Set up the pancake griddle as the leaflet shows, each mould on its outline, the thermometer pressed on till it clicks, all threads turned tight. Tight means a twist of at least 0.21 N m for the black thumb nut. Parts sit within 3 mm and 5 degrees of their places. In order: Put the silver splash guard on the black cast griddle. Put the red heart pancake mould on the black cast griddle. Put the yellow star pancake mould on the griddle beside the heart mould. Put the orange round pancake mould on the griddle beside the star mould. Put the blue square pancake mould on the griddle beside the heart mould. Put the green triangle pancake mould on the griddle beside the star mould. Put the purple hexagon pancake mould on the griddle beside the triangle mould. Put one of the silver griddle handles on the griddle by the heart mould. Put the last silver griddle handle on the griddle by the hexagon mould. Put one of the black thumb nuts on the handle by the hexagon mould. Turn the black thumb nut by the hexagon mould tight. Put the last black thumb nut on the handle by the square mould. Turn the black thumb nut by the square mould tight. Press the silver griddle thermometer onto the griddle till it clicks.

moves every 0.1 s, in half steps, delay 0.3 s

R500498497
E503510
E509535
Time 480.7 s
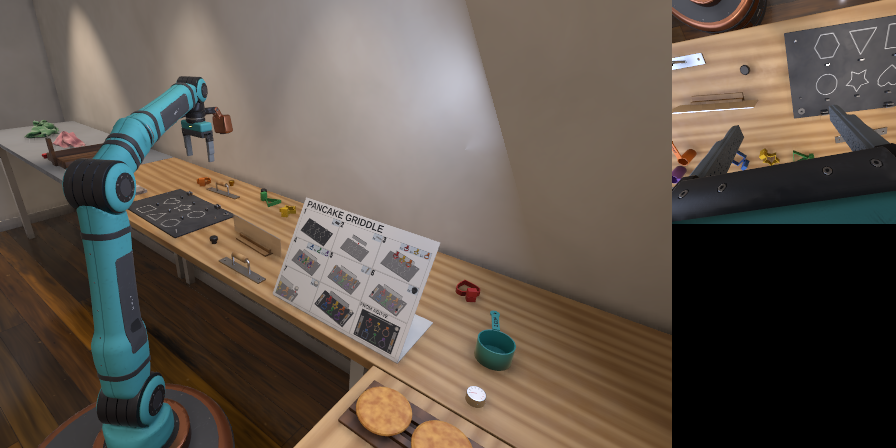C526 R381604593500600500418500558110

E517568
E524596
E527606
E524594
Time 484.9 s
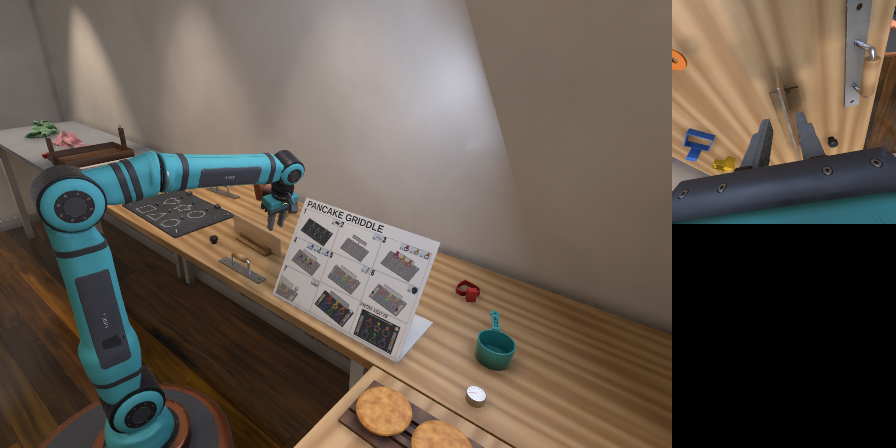C526 R452646544478595522430501428030

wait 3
R496496499
hold
hold
R499498499
hold
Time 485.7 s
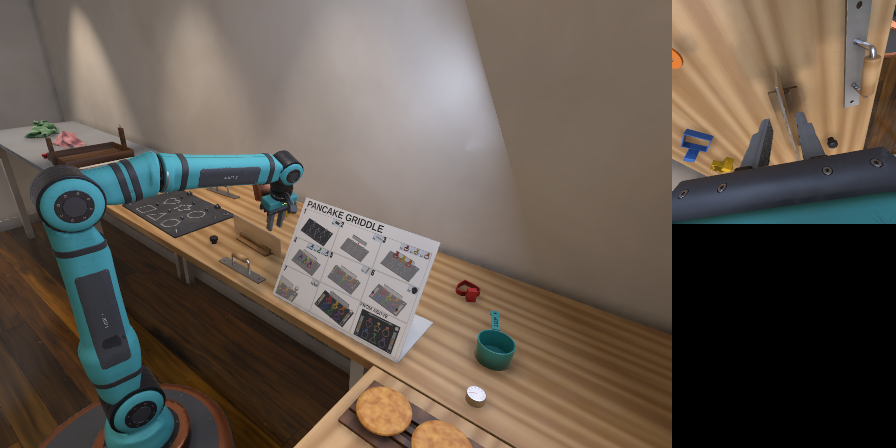C526 R452646544478595522430500428030

hold
R484508513
R467522529
R446538553501500501500
R431550567
R427552571
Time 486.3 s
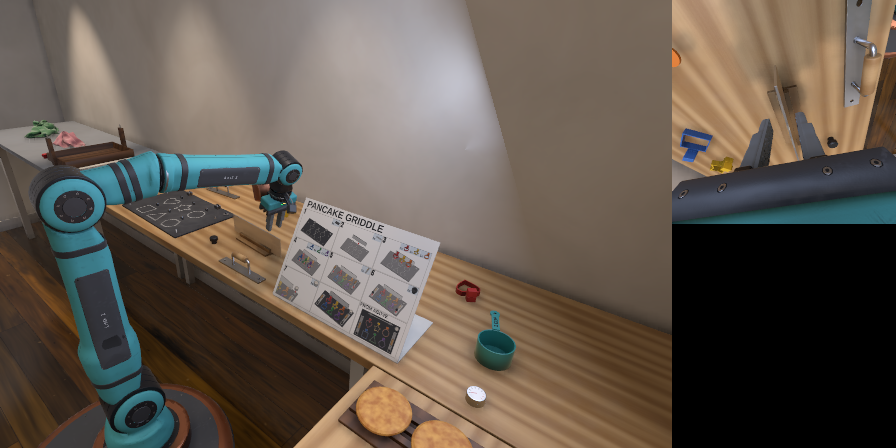C526 R450648546478595521430500428030

R430550566
R443538553
R457528539
R471518525
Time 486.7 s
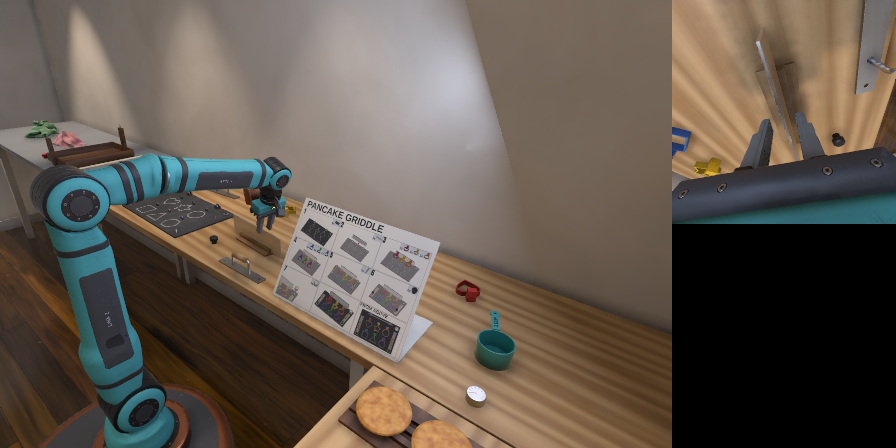C526 R438657557478595522430500428030

R481510515
R489506508
hold
hold
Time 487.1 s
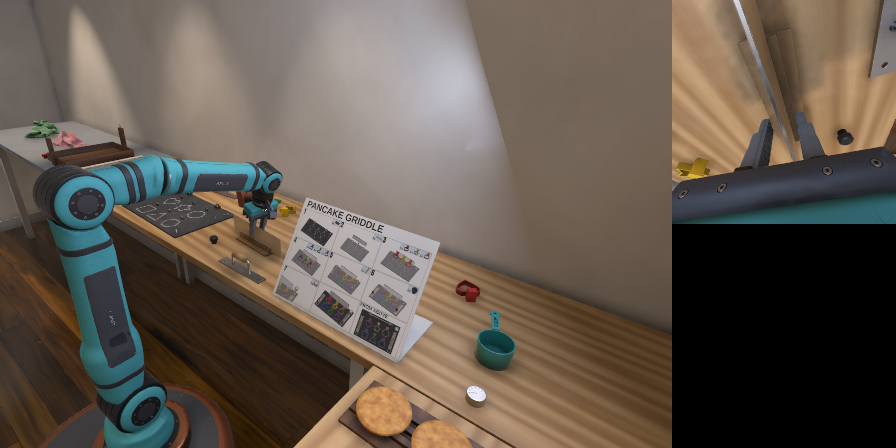C526 R432661563478595522430500428030

hold
R500498497500500500470
hold
hold
hold
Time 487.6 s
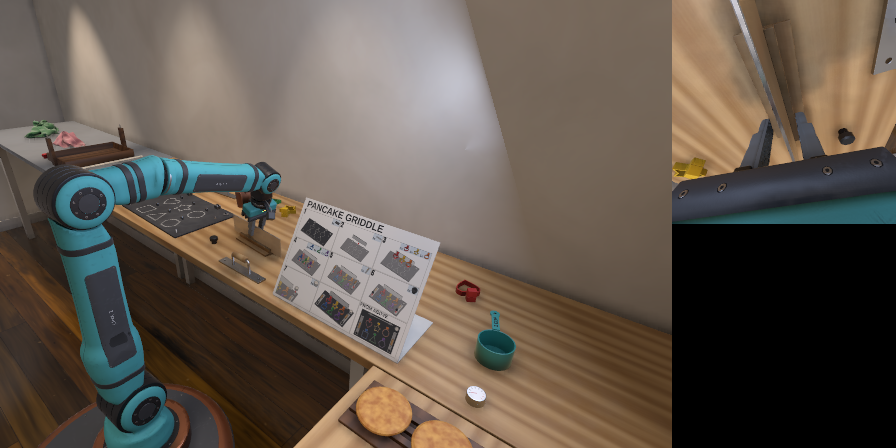C526 R432661563478595522430500428030

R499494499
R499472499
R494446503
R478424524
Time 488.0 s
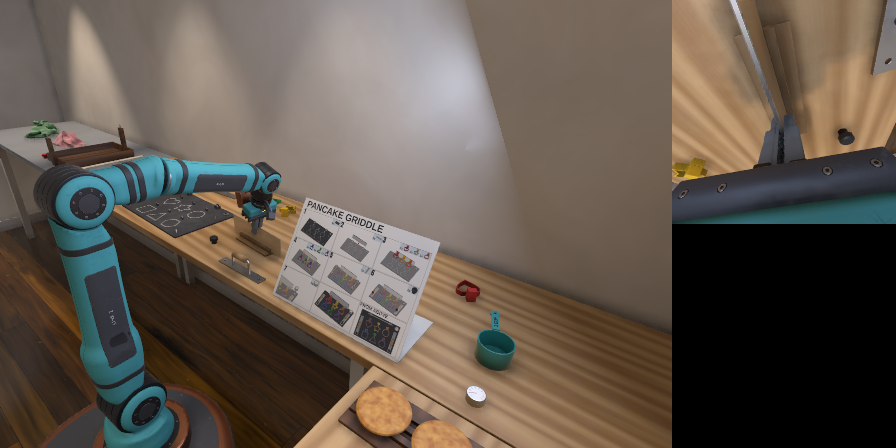C526 R432661563477595522430500428004

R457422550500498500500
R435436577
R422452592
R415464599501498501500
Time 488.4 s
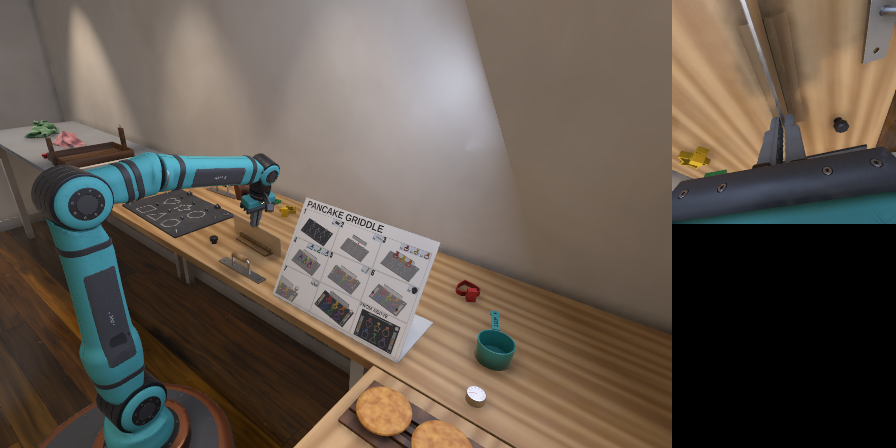C526 R429651567478595522430500428005

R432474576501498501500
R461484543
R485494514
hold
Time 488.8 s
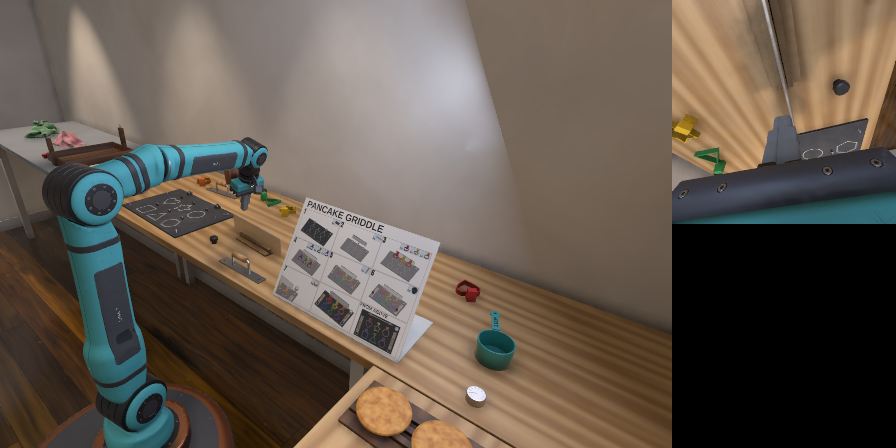C526 R416644582478595521431500427000

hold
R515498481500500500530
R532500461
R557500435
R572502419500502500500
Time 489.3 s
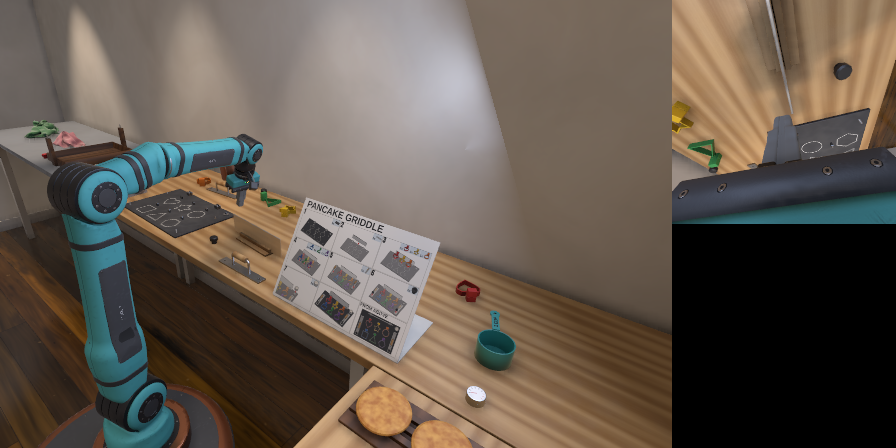C526 R415644584477595521431500427000

R583504408
R585504403
R584504400
R584504400499502499500
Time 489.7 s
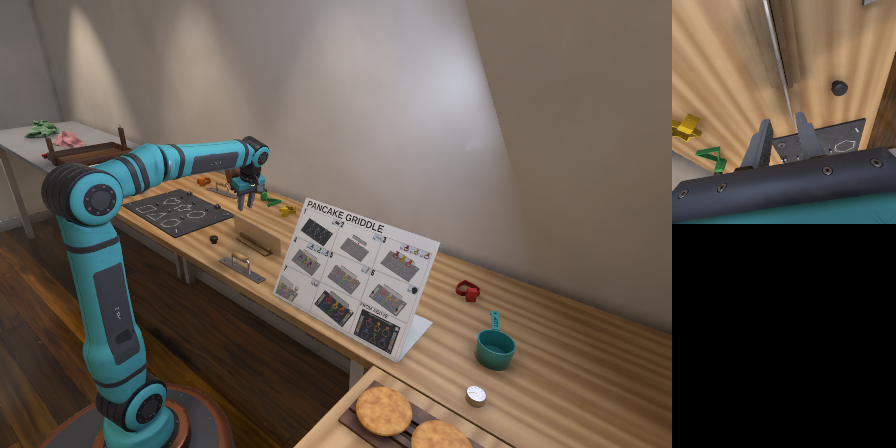C526 R424645574477595522431500428030

R584502400
R582496401
R579494412
R569494430
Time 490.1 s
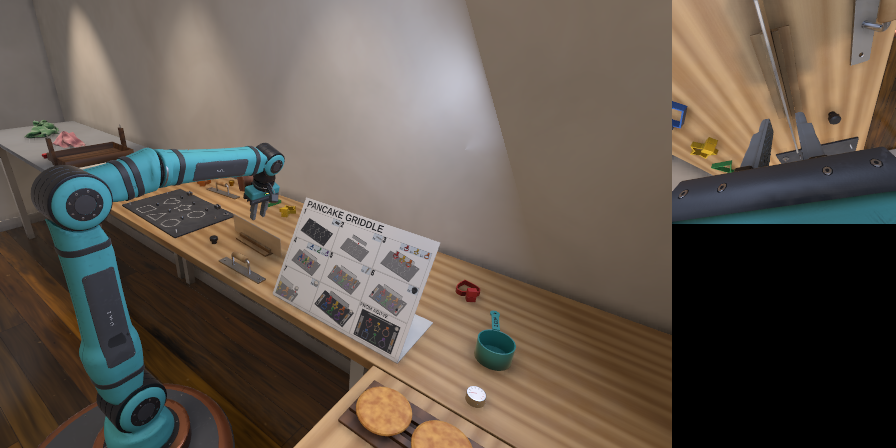C526 R438645558477595522430500428030

R541502462
R511510492
R493510507
R491506506
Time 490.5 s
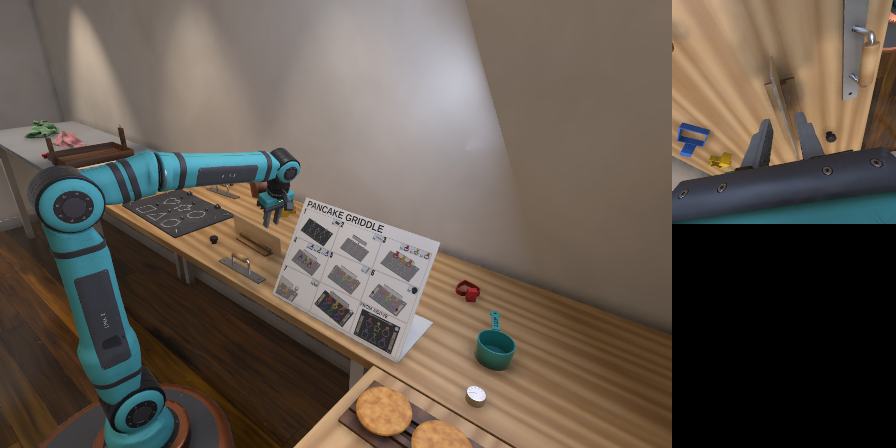C526 R451645544477595522430500428030

hold
hold
hold
R483508514
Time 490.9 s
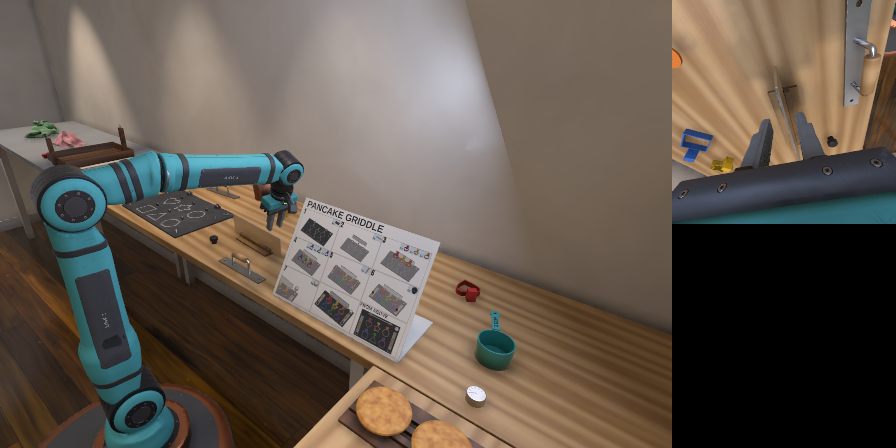C526 R451646544478595522430500428030

R466522531
R446538553
R433548566
R427552571501502499500
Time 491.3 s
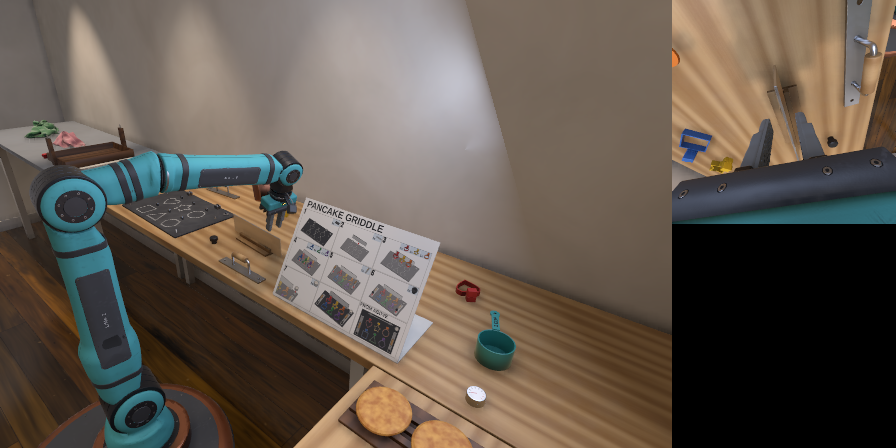C526 R449648546478595521430500428030

R430550566
R443538553
R459528538
R472518525
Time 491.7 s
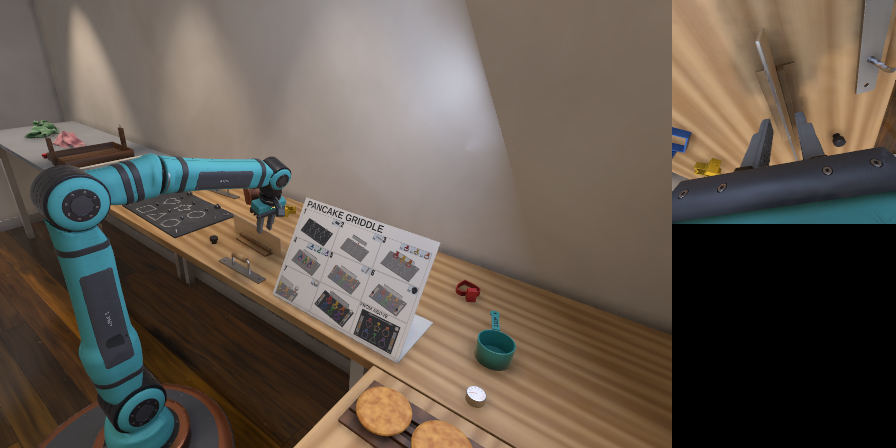C526 R438657557478595521430500429030

R482512515
R489506508
hold
hold
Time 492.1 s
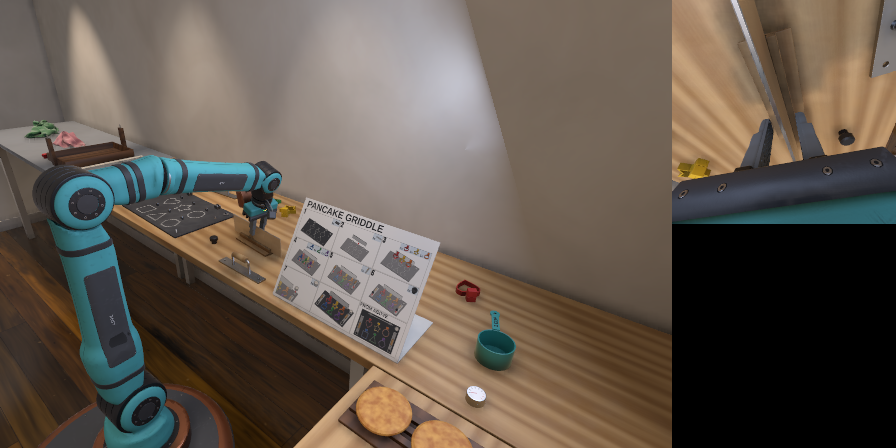C526 R432661563479595522430500429030

hold
R499498499500500500470
hold
hold
hold
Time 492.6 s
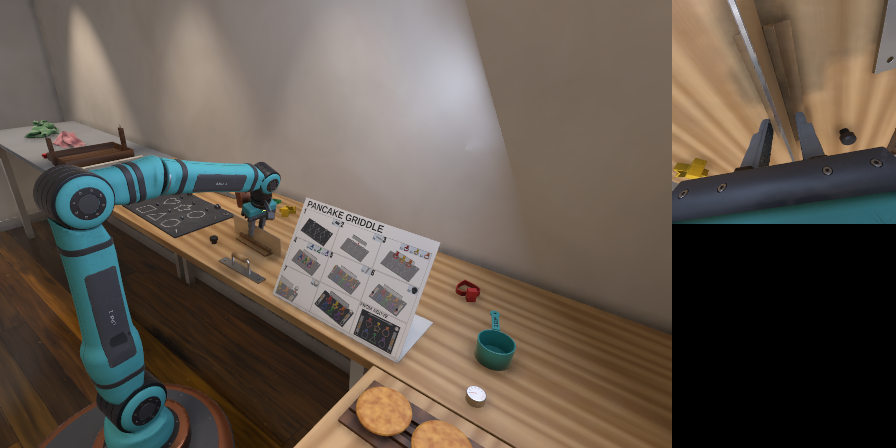C526 R432662564478595522430501429029

R499494499
R499472499
R497446503
R479426524500498500500
R457420551
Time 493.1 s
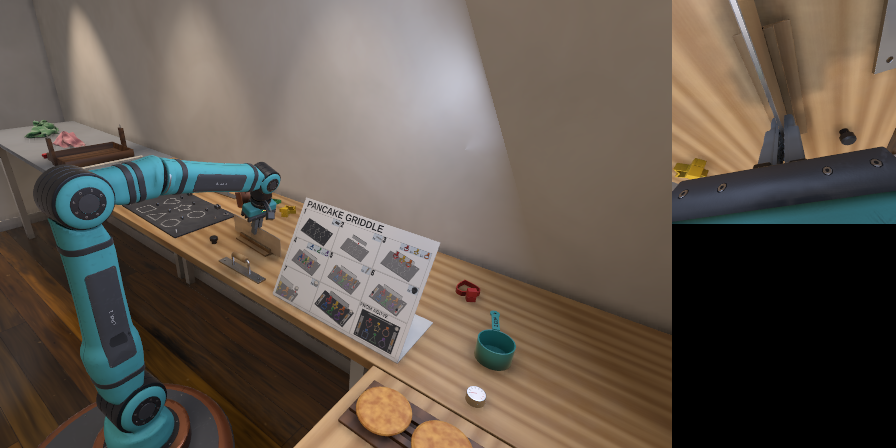C526 R432661564478595522430500429004

R435434576
R421448591
R415462599501498501500
R412470602
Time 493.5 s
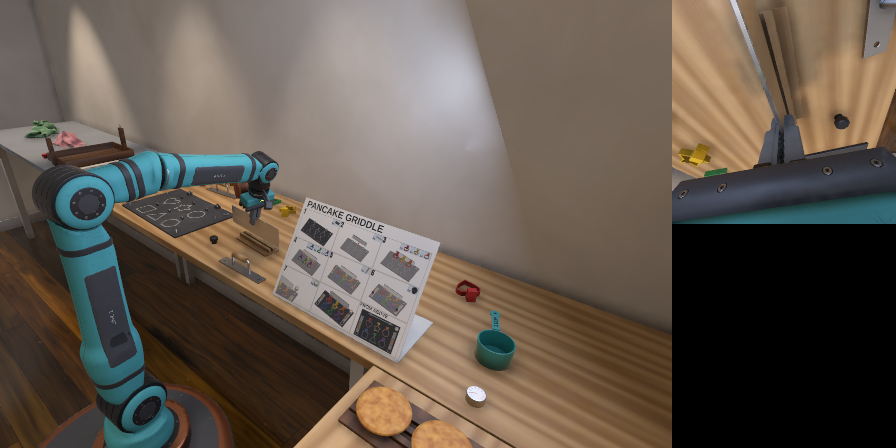C526 R428650569479595521430500429004

R414476603501496501500
R412480605
R411484604
R411488604501498501500
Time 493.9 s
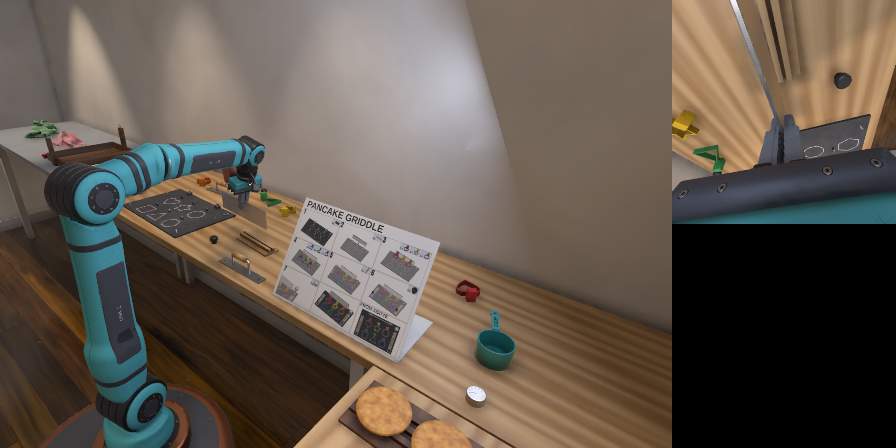C526 R414644586478595521431500428004

R412492605
R412494605503498500500
R413498606501498501500
R411500604
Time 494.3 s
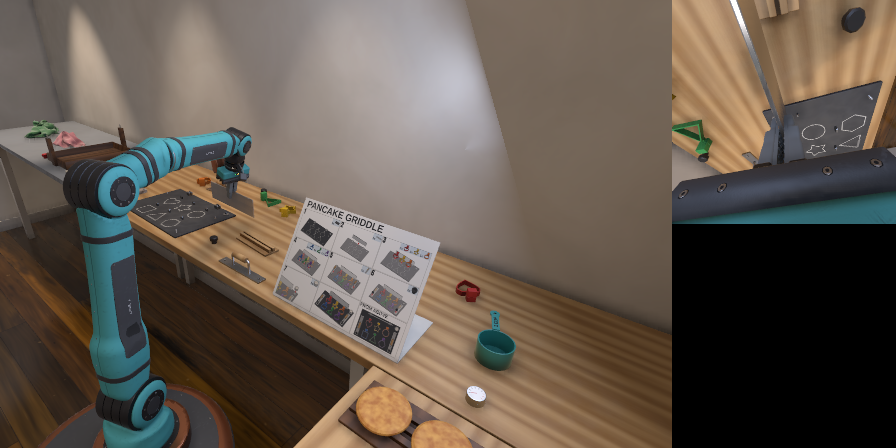C526 R399642604478595520432500427004

R412504605501498501500
R412508605
R413512604503496500500
R414516602
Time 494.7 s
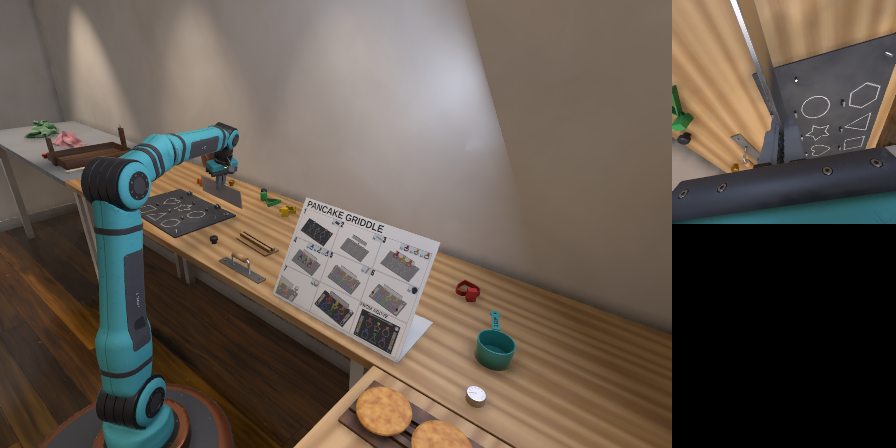C526 R384642622478595520432500426004

R415518603
R416520601500498500500
R424528592
R436534575501498502500
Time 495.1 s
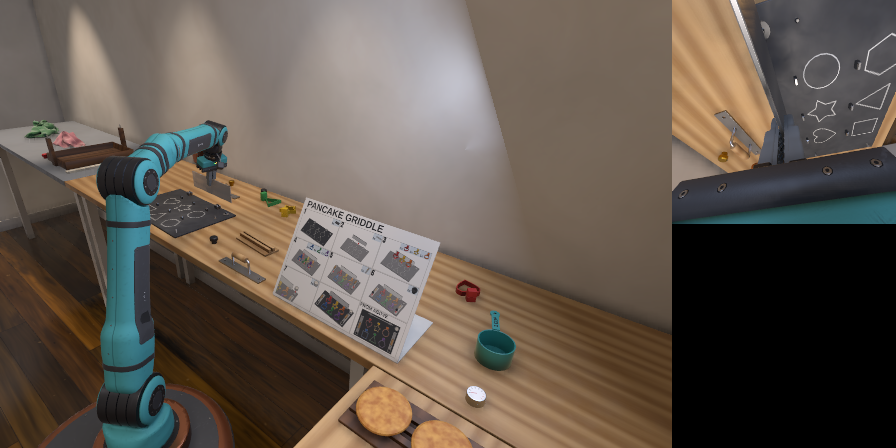C526 R369645640478595520434500425004

R459540547501498502500
R480538523
R494526505
hold
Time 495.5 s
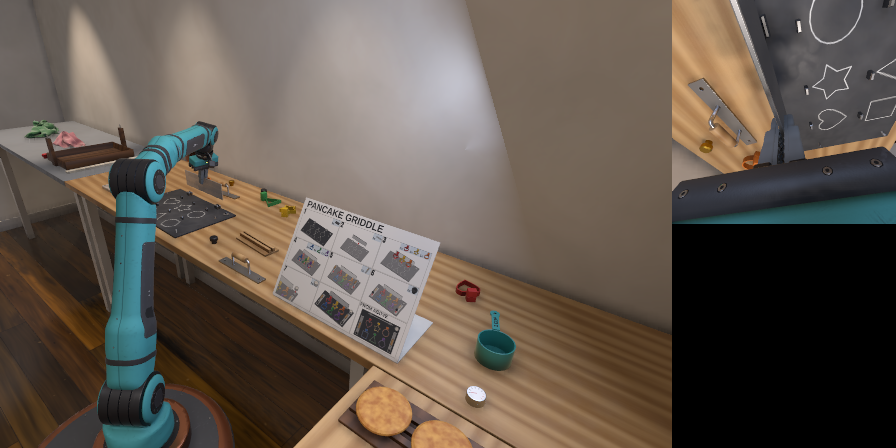C526 R357650655477595520434500424004

R502500496
hold
hold
hold
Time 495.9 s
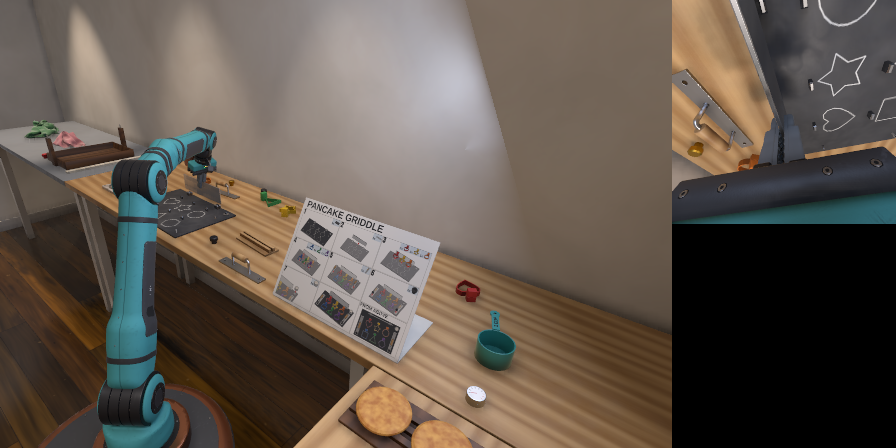C526 R355655657477595520435500424004

hold
R503494497
hold
hold
R502494496
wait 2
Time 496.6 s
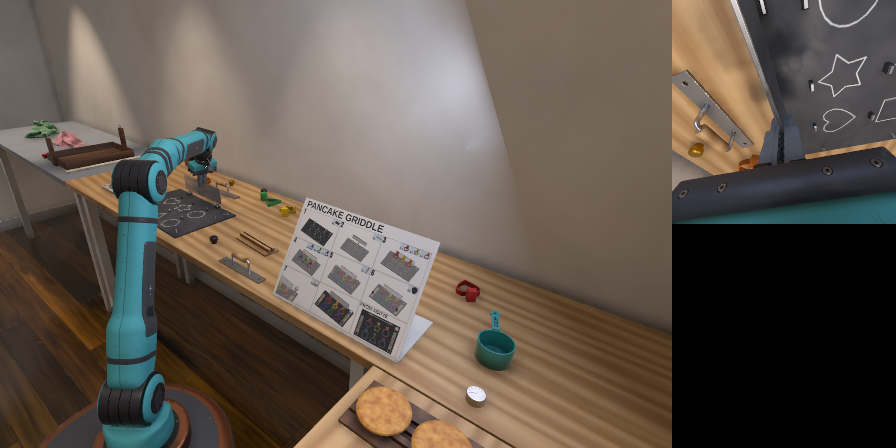C526 R356655657477595520435500424004

R499498496
R498500494
R498504494
R499508496
R500514497
R500520497
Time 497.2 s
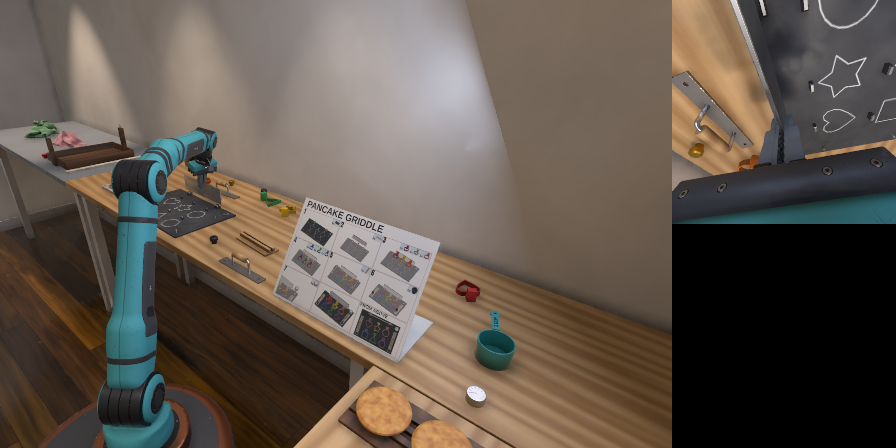C526 R355655657477595520435500424004

R500520497
R500518497
R500512497
R500508497
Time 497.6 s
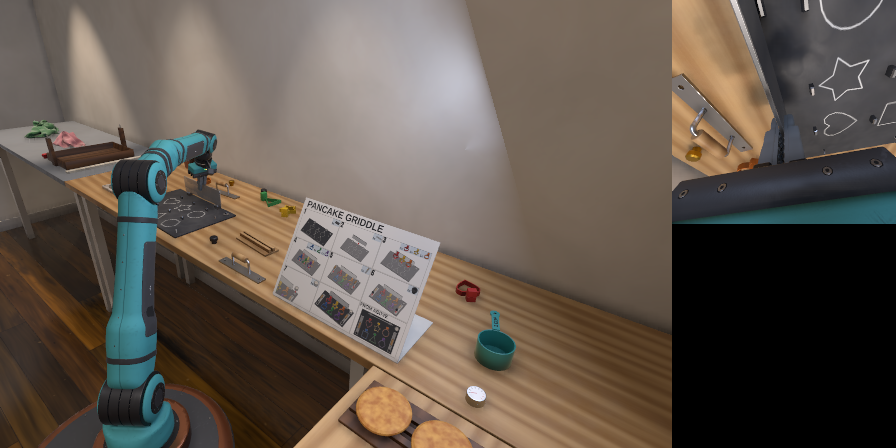C526 R355659657477595520435500424004

hold
hold
hold
hold
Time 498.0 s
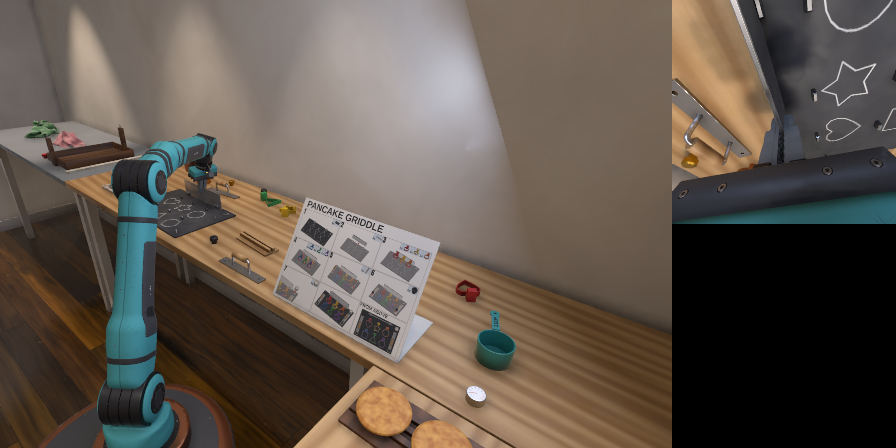C526 R355661657477595520435500424004

R500498497500500500516
hold
hold
hold
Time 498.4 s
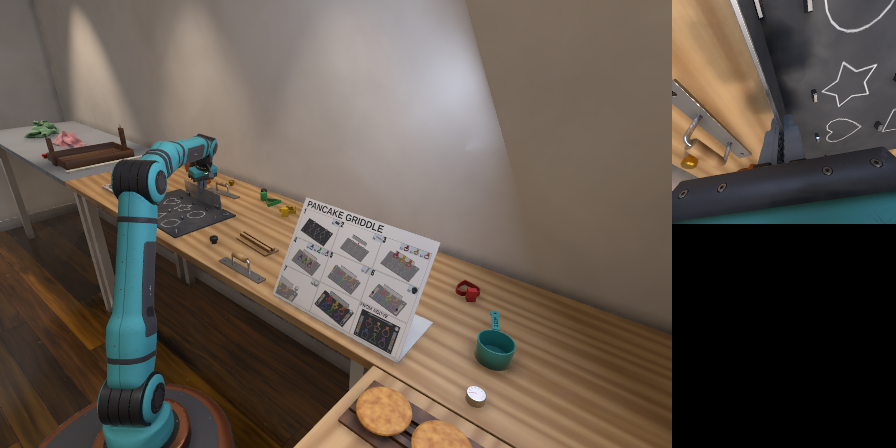C526 R355662657477595520435500424018

R503482495
R506458492
R509426477
R508404451
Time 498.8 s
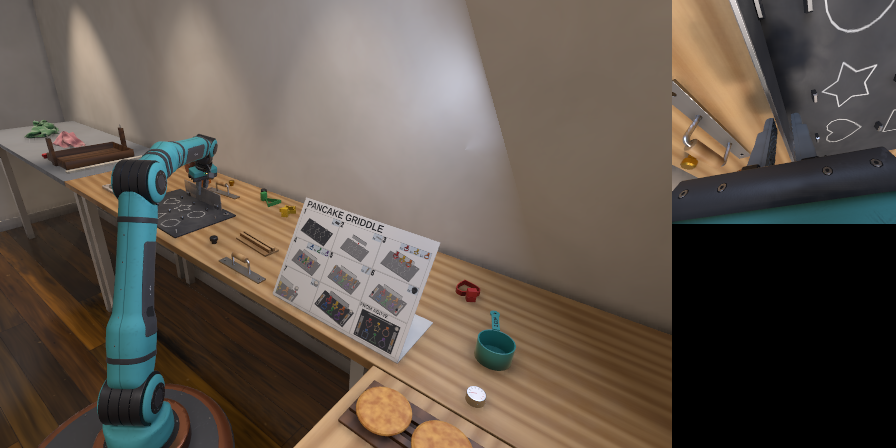C526 R355661657477595520435500424020

R506400421
R505412395
R503442378
R503478368
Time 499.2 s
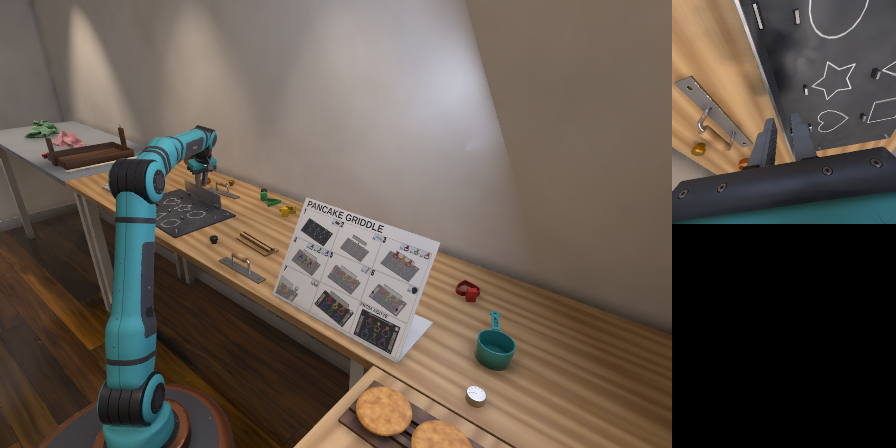C526 R356648650477595520435500424020

R505514371
R507538383
R508546406
R508540430
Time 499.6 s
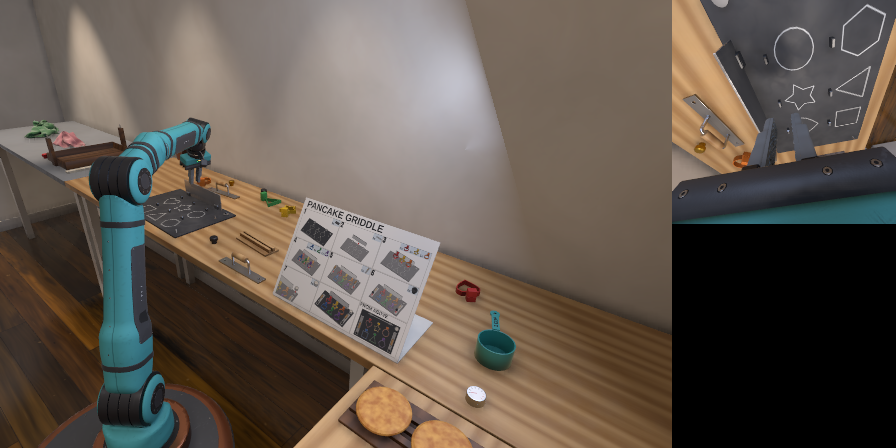C526 R357642629477595521435501424020

R506528455
R505514475
hold
hold
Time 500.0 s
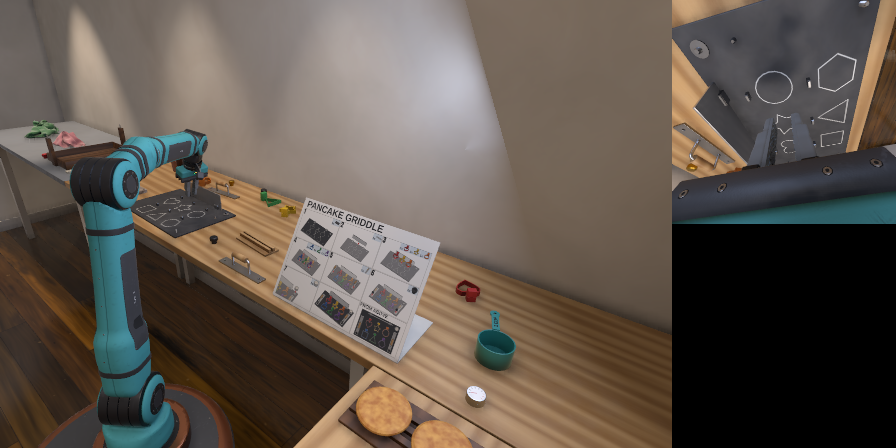C526 R358650616477595520435500424020

hold
hold
B504495500
B512487500
B522477500
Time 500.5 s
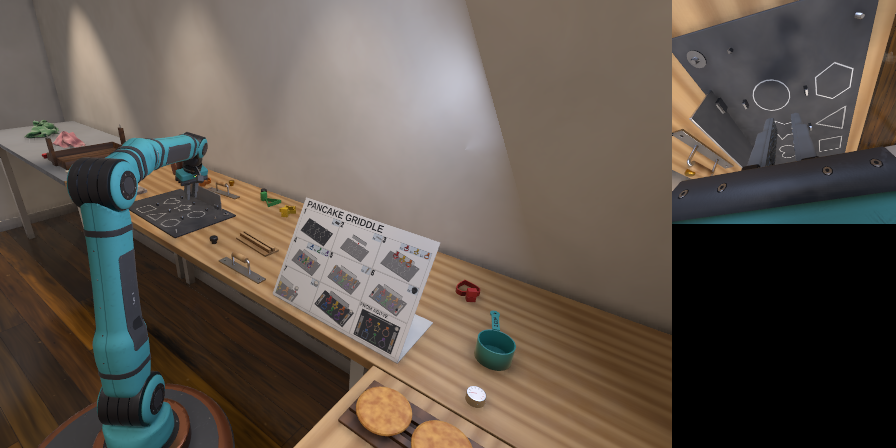C526 R358650615477595520435500424020

B530469499
B536462499
B541457499
B544453500
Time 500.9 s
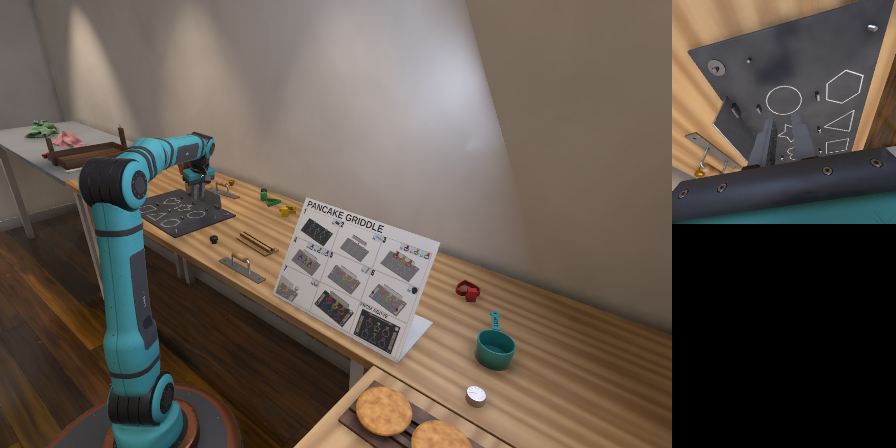C526 R370651617477595520435500424020

B546452500
B545453499
B542456499
B538460499
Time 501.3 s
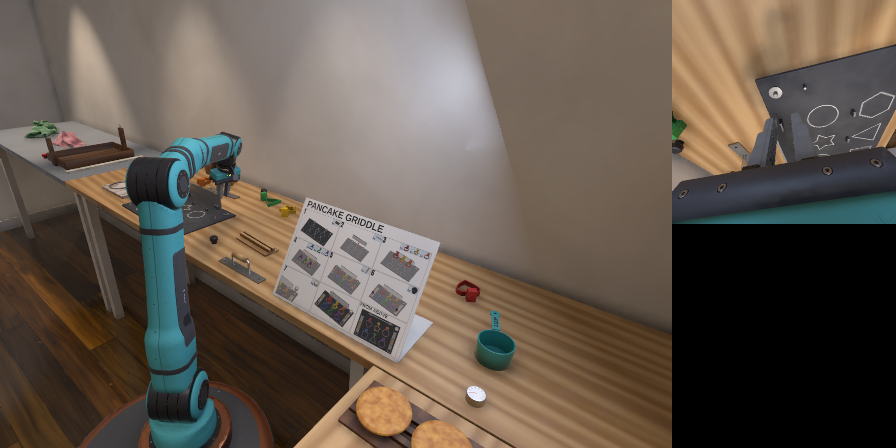C526 R396650620477595520435500424020

B532466500
B524474500
B515484500
B507493499
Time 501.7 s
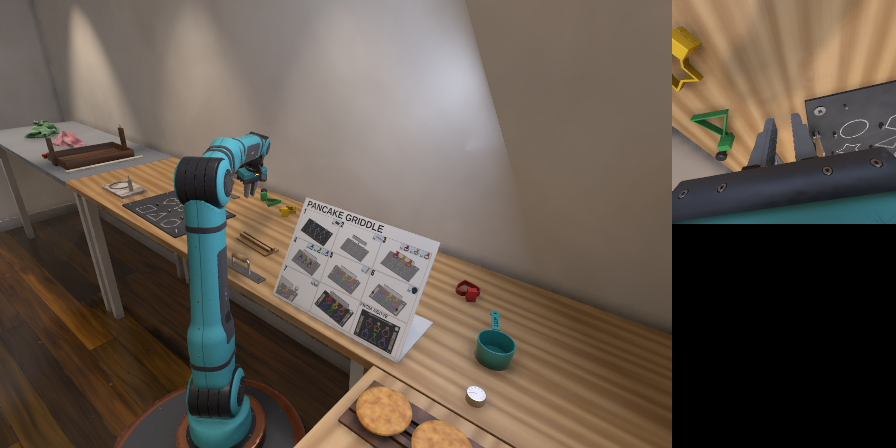C526 R420650624477595520434500424020

hold
hold
hold
hold
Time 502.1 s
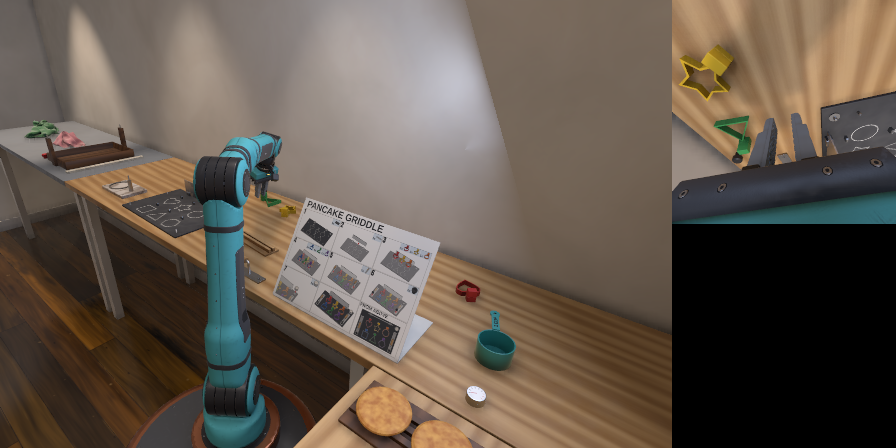C526 R425650624477595520434500425020

hold
hold
R515494487500510500528
R531490475500520500500
R552486462500532500500
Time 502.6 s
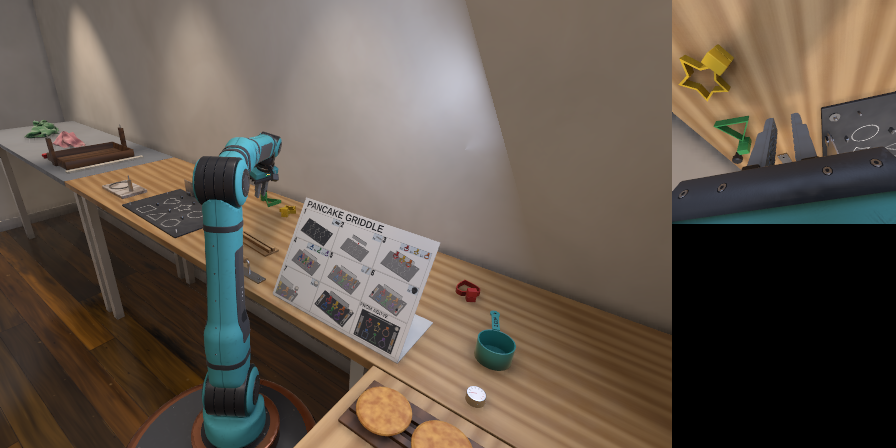C526 R426650624477595520434500425020

R563484453500540500500
R572484447500546500500
R576482447500548500500
R577482445501548498500
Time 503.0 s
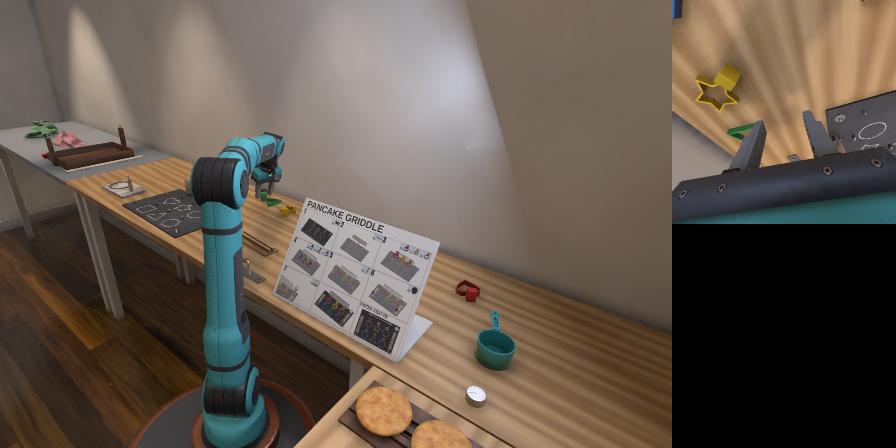C526 R432649620480595523424500436048

R576482446501548498500
R577482444501548498500
R577482444500548500500
R577484445500548500500
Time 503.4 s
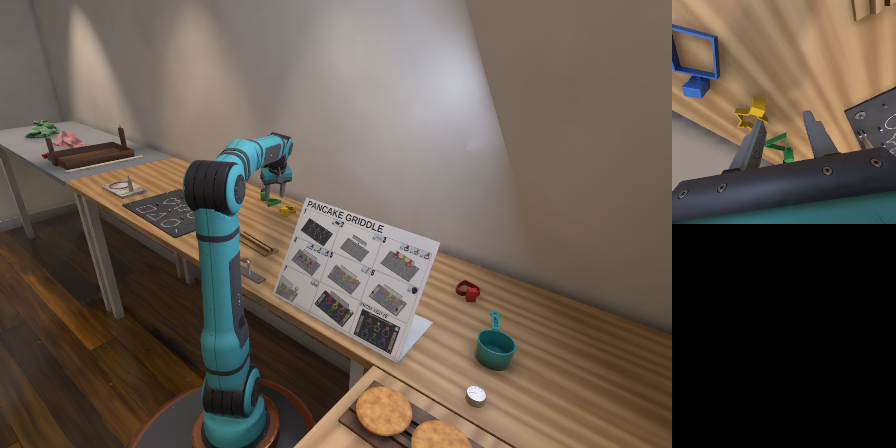C526 R445647611487595528409500460048

R576484444500548500500
R577484444498548498500
R576486443498548498500
R576486443500548498500
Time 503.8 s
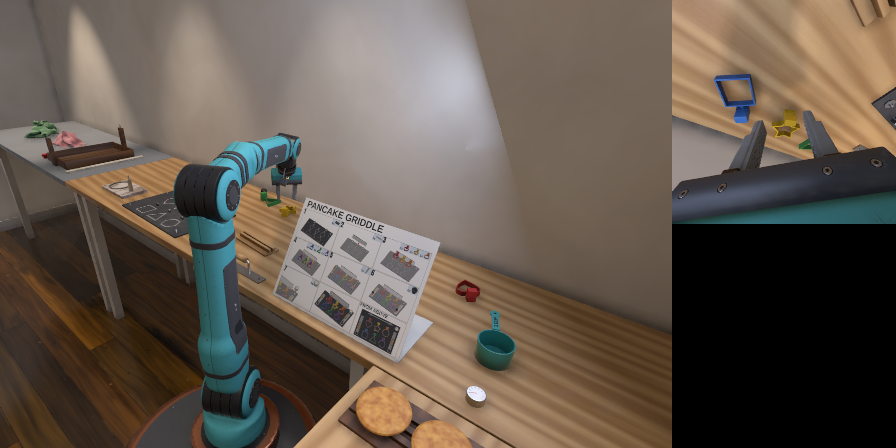C526 R458644602495595531401499487048

R575488443500548498500
R576488444500548498500
R576490444500548498500
R577492443500548500500
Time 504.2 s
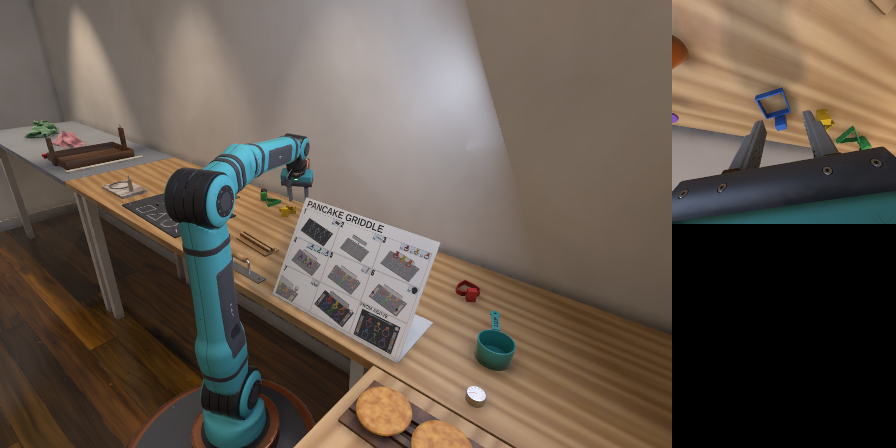C526 R471642592504595531401499515048

R576490441500548500500
R576490441499548498500
R575492443499548498500
R575494442499548498500
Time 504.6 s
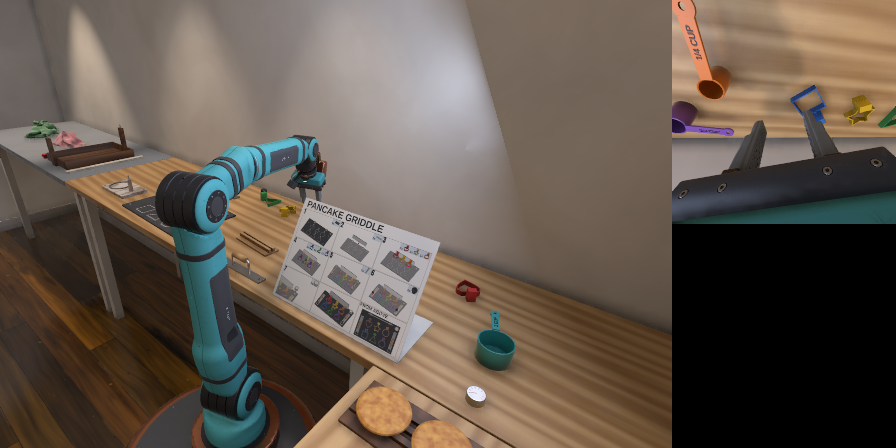C526 R484641583512595528409499542048

R575496444499548498500
R575496440499548498500
R576496441499548498500
R575496442499548499500
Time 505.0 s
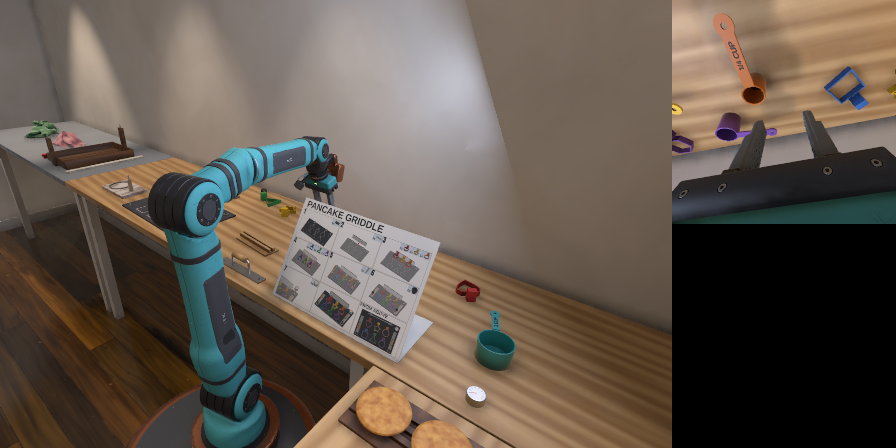C526 R497640574520595524425499566048

R574496442498548499500
R573496442498550499500
R570496442498546499500
R550498459498532499500
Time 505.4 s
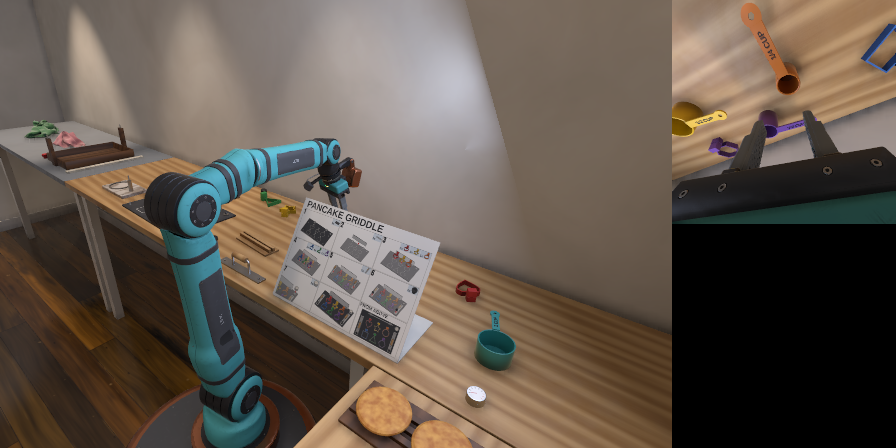C526 R510640564526595517446499584048

hold
R507498492
R501498498500502500500
hold
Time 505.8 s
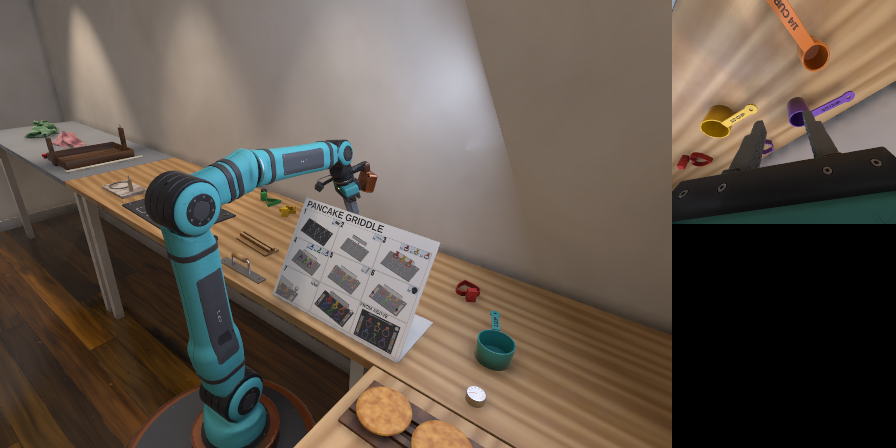C526 R520640557528595511465500594048

R498498499
hold
R510498489500508500500
R536498471500524500500
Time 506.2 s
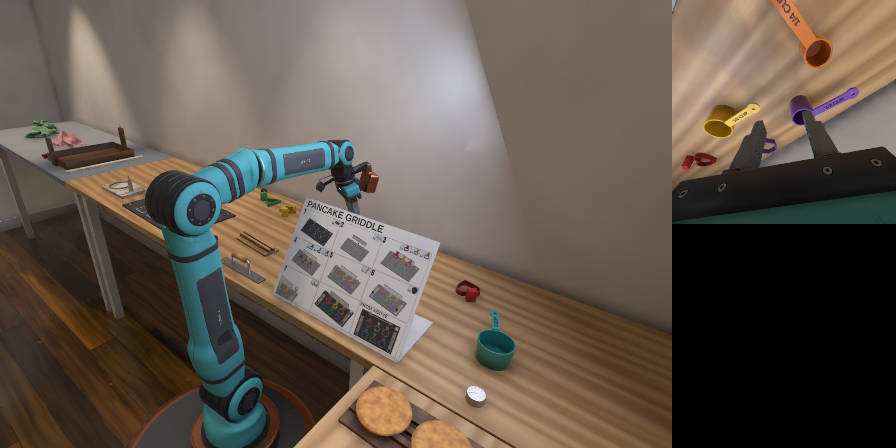C526 R520640557528595511466500594048

R557498452500538500500
R570500444500546500500
R572500441499548498500
R573500441498548498500
R572500441498548498500
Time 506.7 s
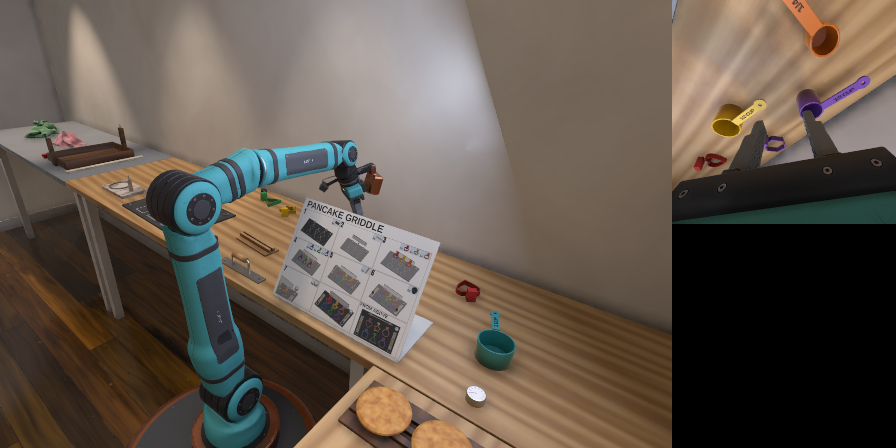C526 R526640552529595507480499598048

R572500440500548500500
R572502439500548500500
R572504440500548500500
R570504440498548498500
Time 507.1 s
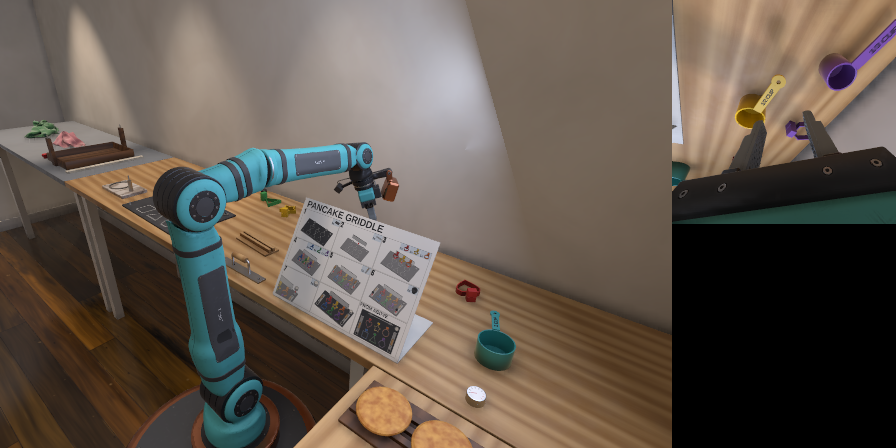C526 R538640542530595498508500600048

R569504441498548499500
R571506440497548499500
R570506440499548498500
R569508441499550498500
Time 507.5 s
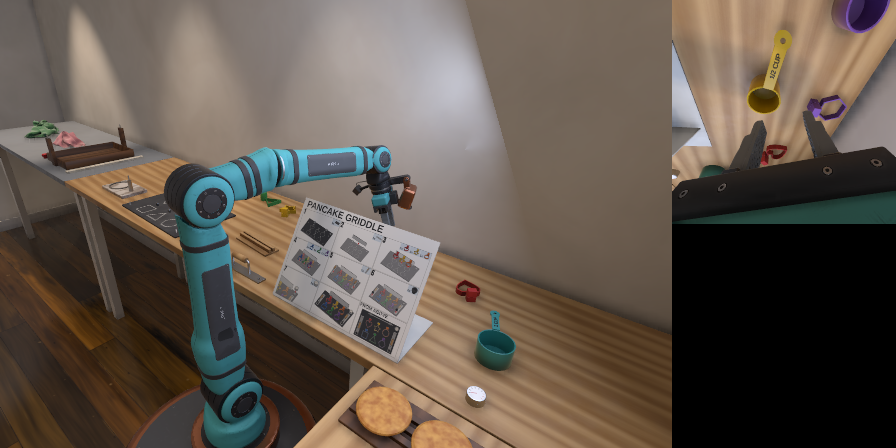C526 R550641532528595490535500594048

R568510443499548498500
R568510443499548498500
R568510442500548500500
R568510441500548500500
